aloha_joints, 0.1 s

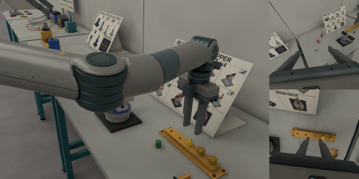R joints 79 46 -77 63 -99 91 16, 724 -462 900, 0 0 -100, 0 -100 0, 44. L joints 54 71 -8 144 -94 93 40, 481 330 1194, 71 -24 -66, -36 -93 -4, 128. Torso joints 700. Base. Camera 229 -941 1353, 45 78 -43, 87 -50 0
[0.936, 1.234, -0.133, 2.515, -1.643, 1.628, 0.700, 1.00, 1.375, 0.798, -1.335, 1.092, -1.731, 1.588, 0.273, 0.34, 0.700, 0.000, 0.000, 0.000]

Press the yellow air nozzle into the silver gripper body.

[0.936, 1.234, -0.133, 2.515, -1.643, 1.628, 0.700, 1.00, 1.369, 0.798, -1.337, 1.093, -1.737, 1.577, 0.273, 0.34, 0.700, 0.000, 0.000, 0.000]
